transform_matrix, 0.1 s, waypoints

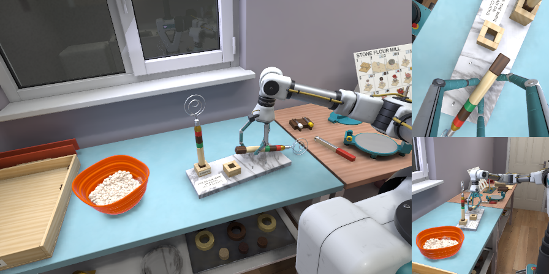R 636 -119 64, -1 19 -98, 100 -1 -1, 46, tips 0 -8 195, 29 27 200, -34 21 199. Base. Camera -54 247 637, 82 -20 -53, -29 -95 -8
matrix: 0.016 1.000 -0.009 0.636 0.982 -0.014 0.187 -0.119 0.186 -0.012 -0.982 0.064; gripper: 0.046; thumb: 0.000 -0.008 0.195; index: 0.029 0.027 0.200; middle: -0.034 0.021 0.199
base: 0.000 0.000 0.000

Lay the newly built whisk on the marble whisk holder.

matrix: 0.016 1.000 -0.010 0.639 0.982 -0.014 0.186 -0.119 0.186 -0.013 -0.983 0.144; gripper: 0.086; thumb: 0.000 -0.047 0.199; index: 0.046 0.029 0.200; middle: -0.051 0.029 0.199
